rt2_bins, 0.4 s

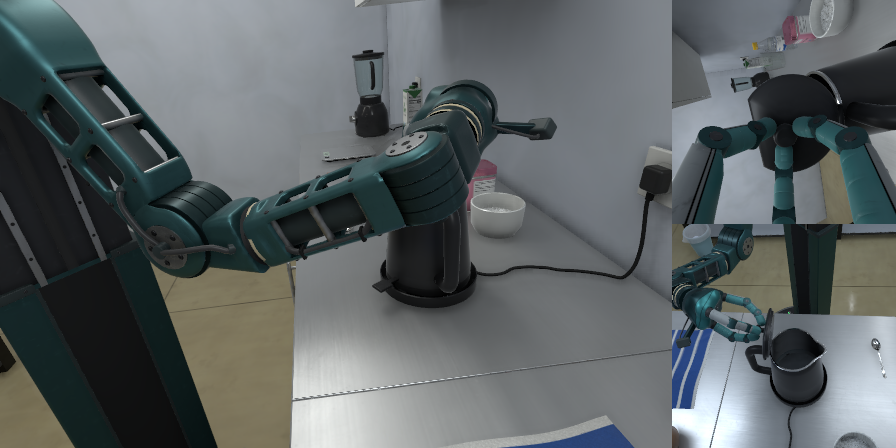R 387 400 295, -49 80 -35, -35 -55 -76, 20, tips 0 -18 153, 16 9 153, -16 9 153. Camera 632 -101 436, -62 66 -43, 76 65 -10

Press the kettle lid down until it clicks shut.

0 126 129 128 123 122 128 251 128 141 123 113 120 120 142 119 120
